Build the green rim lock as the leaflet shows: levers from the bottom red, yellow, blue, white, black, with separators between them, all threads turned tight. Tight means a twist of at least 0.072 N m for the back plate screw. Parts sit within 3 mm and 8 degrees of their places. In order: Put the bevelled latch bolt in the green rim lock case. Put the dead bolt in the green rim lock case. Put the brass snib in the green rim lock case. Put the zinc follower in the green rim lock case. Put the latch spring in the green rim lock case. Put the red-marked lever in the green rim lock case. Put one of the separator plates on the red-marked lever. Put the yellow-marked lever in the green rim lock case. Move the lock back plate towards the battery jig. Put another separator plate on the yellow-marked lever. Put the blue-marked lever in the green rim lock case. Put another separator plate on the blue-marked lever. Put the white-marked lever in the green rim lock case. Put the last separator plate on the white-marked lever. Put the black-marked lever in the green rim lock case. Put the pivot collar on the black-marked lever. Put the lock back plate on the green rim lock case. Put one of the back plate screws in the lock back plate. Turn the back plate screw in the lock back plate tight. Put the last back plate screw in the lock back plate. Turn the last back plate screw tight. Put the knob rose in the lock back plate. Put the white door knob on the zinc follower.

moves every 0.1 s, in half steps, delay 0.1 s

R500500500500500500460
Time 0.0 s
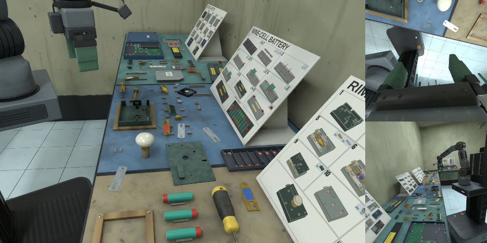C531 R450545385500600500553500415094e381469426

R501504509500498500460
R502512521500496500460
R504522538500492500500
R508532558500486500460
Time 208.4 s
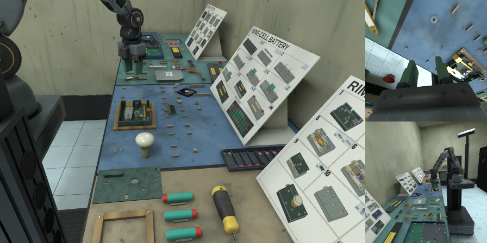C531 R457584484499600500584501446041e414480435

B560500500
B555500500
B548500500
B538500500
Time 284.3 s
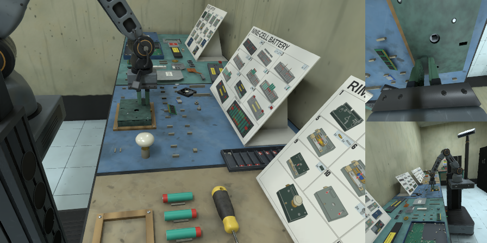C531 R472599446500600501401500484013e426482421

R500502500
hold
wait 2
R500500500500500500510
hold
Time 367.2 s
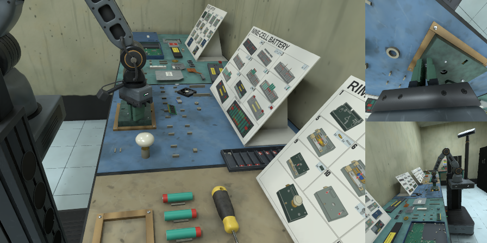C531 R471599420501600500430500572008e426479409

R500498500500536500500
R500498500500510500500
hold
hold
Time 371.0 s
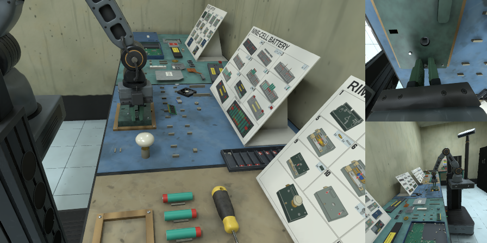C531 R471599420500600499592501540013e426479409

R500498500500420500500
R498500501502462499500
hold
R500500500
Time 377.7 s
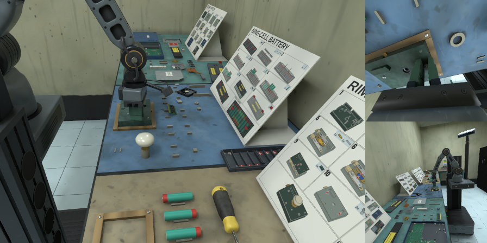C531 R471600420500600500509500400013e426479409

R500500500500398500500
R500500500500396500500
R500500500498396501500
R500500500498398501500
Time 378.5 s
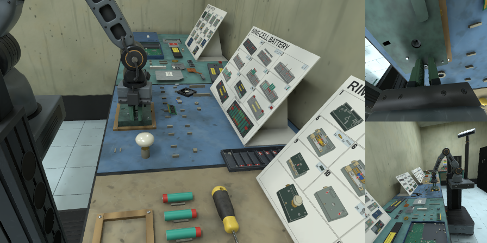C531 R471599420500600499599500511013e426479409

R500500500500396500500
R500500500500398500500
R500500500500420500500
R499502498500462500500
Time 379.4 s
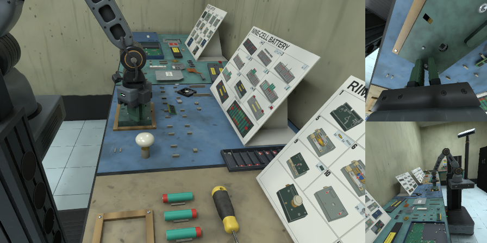C531 R471600420501600500556500583013e426479409

hold
hold
hold
hold
R500500500500522500500
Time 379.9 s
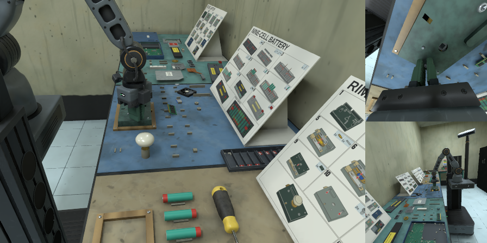C531 R471600420501600500557500582008e426479409

R500500500500566500500
R500500500500594500500
R501500502500602500500
R501500502500604500500
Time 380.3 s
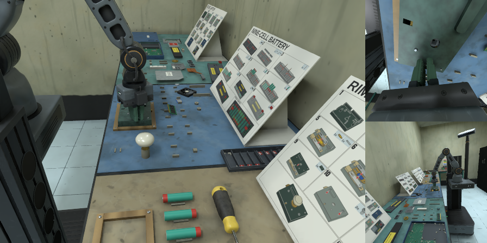C531 R471600420500600500586500552008e426479409

R501500502500604500500
R501500502500604500500
R501500502500604500500
R501500502500604500500
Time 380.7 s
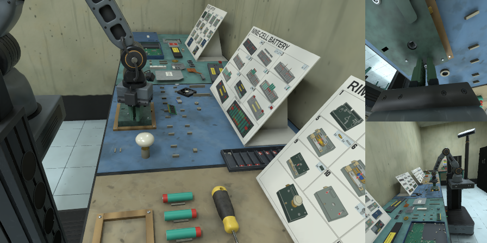C531 R471600420500600499597500475008e426479409

R501500502500604500500
R501500502500602500500
R501500502502604499500
R501500502501602497500
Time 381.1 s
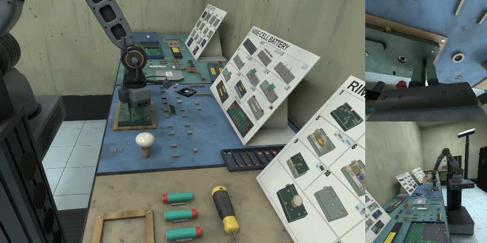C531 R470600420499600499549500413008e426479409

R501500502500602500500
R501500502500604500500
R501500502500602500500
R501500502500604500500
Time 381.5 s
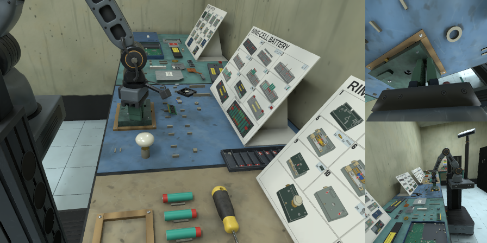C531 R470600420499600500473500404008e426479409

R501500502500604500500
R501500502500602500500
R500500500500604500500
R500500500502604499500
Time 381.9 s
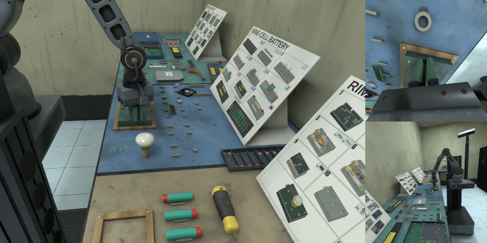C531 R470600420499600500412500452008e426479409

R500500500502604499500
R500500500500602500500
R500500500500602500500
R500500500500602500500
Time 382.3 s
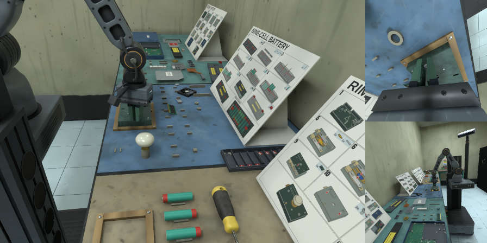C531 R471600420500600501405500530008e426479408

R500500500500604500500
R500500500498580501500
R500500500500536500500
R500500500500510500500
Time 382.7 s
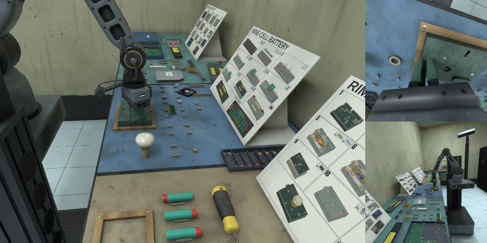C531 R471600420500600500448500585008e426479409

hold
hold
R500500500500500500510
R500500500500500500505
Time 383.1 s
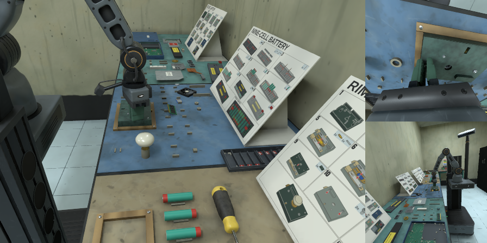C531 R471600420500600500451500587008e426479409

hold
hold
R500492500
R500474500
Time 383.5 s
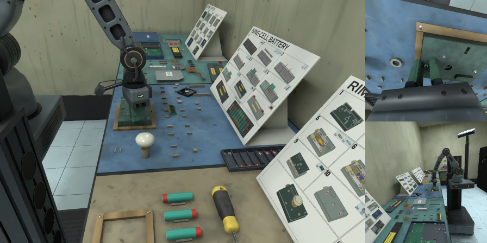C531 R471599420500600500452500587015e426479409

R500464500500500500507
R500466500
R503476501
R500488500
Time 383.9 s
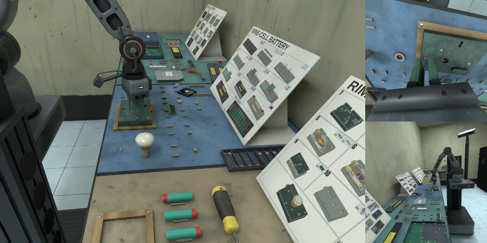C531 R471592420500600500452500587013e421476407

hold
R500500500
hold
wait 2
R502500506500490500500
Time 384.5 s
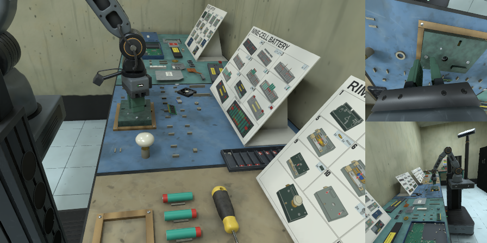C531 R471592420500600500452500587020e420475407

R503498515500478500525
R506496523500464500500
R506496527500452500500
R506496530500444500500
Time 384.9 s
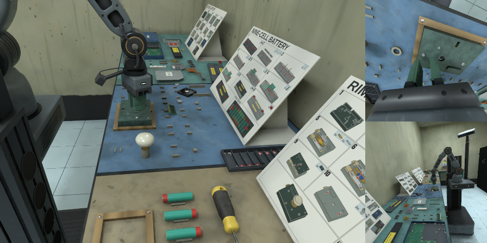C531 R471591423500600500438500579020e420476408

R506494530500440500500
R506496527500438500500
R507496524500440500500
R506496523500440500500
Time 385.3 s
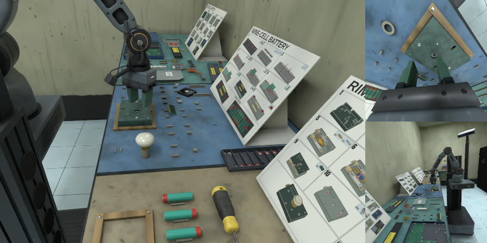C531 R473590429500600500410500543045e421476411

R503496522500440500500
R505498521500440500500
R505498521500440500500
R505496521500440500500
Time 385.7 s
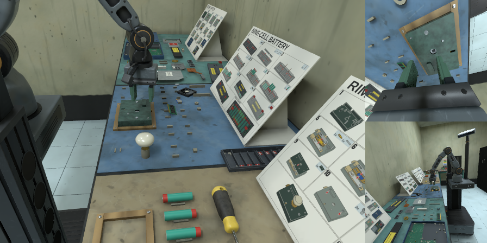C531 R474589434500600500400500498045e421477413

R506496520500440500500
R506496520500440500500
R504498519501440502500
R502498518501440502500
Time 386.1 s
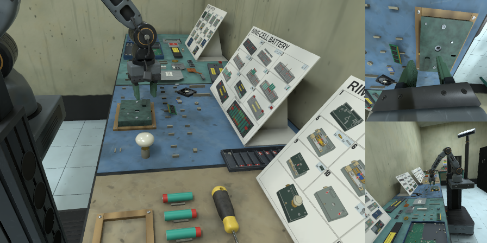C531 R475589439501600500412500453045e422478415

R504496519500440500500
R505496521500440500500
R504498519500440500500
R505498518500440500500
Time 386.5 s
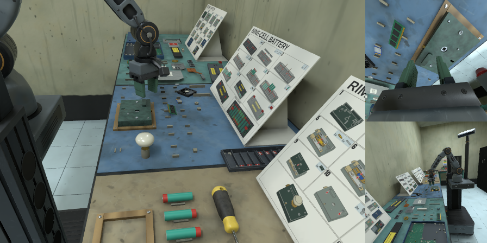C531 R476588443500600500442500418045e422478416

R505496518500440500500
R504496519500440500500
R504498519500440500500
R505498518500440500500
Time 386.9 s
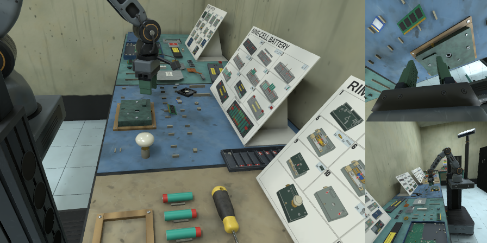C531 R477587447500600500485500401045e423479418

R505496518500438500500
R504496519500440500500
R505496521500440500500
R505496521500440500500
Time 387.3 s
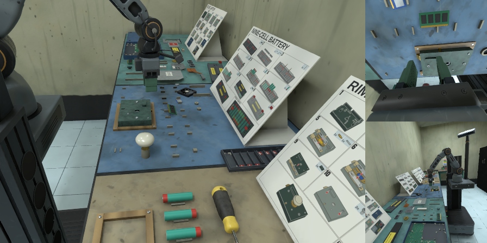C531 R478587451500600500532499405045e423480420

R505498521501440502500
R505498521500440500500
R506496523500440500500
R504496524500440500500
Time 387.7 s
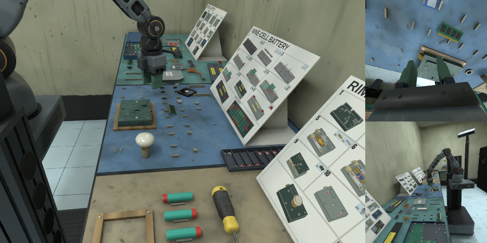C531 R479586456500600500571500430045e424481422

R505496525500440500500
R506496527500440500500
R506496527500440500500
R506496527500444500500
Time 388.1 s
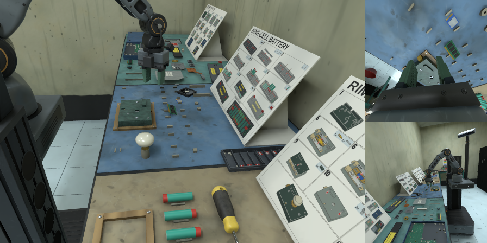C531 R480585462500600500595500470045e425483425

R506496527500452500500
R505496521500466500500
R503498515500480500500
hold
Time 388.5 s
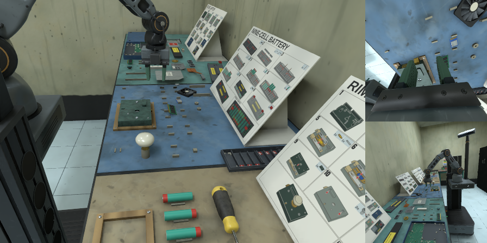C531 R481584467500600499600500506045e426484427

hold
hold
B502500500
B508500500
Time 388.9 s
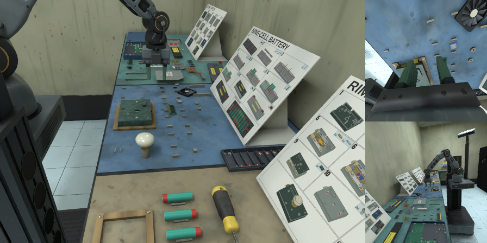C531 R481584468500600499600500509045e426485428

B517500501
R499500503500498500500 B526500501
B534500501
B542500502
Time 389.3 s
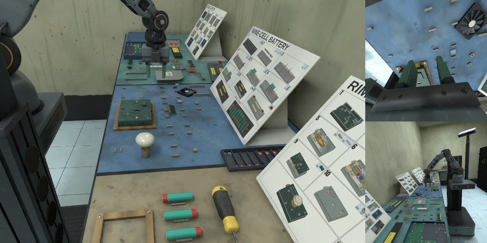C531 R480584475500600500600500510045e425485435

B549500503
B556500503
B560500502
B564500503
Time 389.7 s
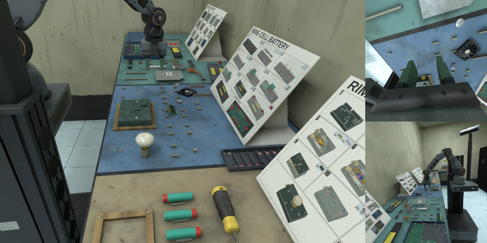C531 R476584497500600500599500511045e421485456

B566500503
B568500503
B567500503
B566500503
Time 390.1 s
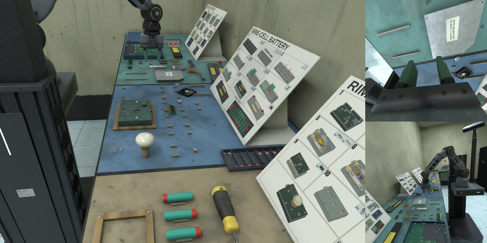C531 R471584527500600500599500511045e416485485

B565500503
B560500503
B556500503
B550500502
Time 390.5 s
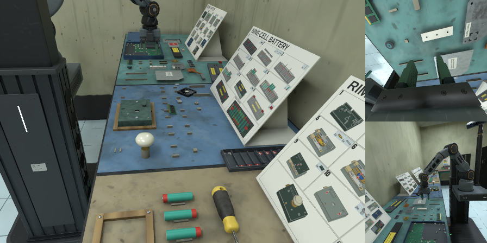C531 R465584555500600500599500512045e411485513

B542500502
B536500501
B527500501
B518500501
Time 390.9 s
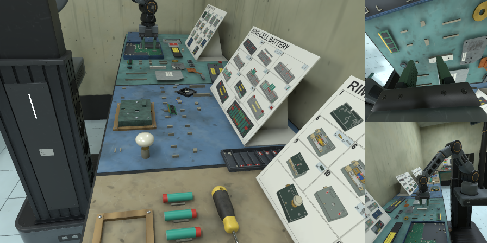C531 R461584575500600499599500513045e407485533

B509500500
B501500494
B495500479
R501500497 B490501460
